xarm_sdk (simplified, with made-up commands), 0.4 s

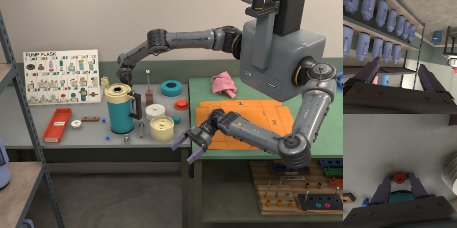R 444 -584 758, 11 14 -98, -80 61 0, 47. L 537 20 924, 92 0 -39, 0 100 0, 94. Base. Camera 1207 895 1876, -48 -67 -57, -80 60 -3
right.set_servo_cartesian([444.3, -584.1, 758.4, -179.9, 10.1, -127.3])
right.set_gripper_position(424)
left.set_servo_cartesian([536.9, 20.0, 924.2, 179.9, 67.1, -180.0])
left.set_gripper_position(850)
base.move(0.0, 0.0, 0.0)

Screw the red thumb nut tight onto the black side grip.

right.set_servo_cartesian([443.7, -584.4, 758.5, -180.0, 10.1, -127.2])
right.set_gripper_position(197)
left.set_servo_cartesian([537.1, 19.9, 924.4, 179.9, 67.1, -180.0])
base.move(-0.1, 0.1, 0.0)
